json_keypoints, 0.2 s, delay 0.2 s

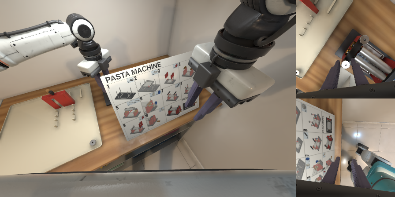R 300 -140 230, 0 0 -100, -95 -32 0, 37. L 506 196 117, 0 0 -100, 93 -36 0, 34. Base. Camera 144 -1 494, 61 -1 -80, -2 -100 0
{"right": {"points": [300.1, -139.6, 350.5, 327.3, -130.6, 230.5, 273.5, -148.5, 230.4]}, "left": {"points": [505.9, 196.0, 236.9, 531.5, 186.4, 116.9, 481.0, 206.0, 116.8]}, "base": [0.0, 0.0, 0.000]}

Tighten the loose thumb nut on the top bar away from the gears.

{"right": {"points": [300.2, -139.7, 350.5, 327.4, -130.6, 230.5, 273.6, -148.5, 230.4]}, "left": {"points": [505.8, 196.3, 236.9, 531.2, 207.0, 117.0, 481.3, 185.7, 116.8]}}
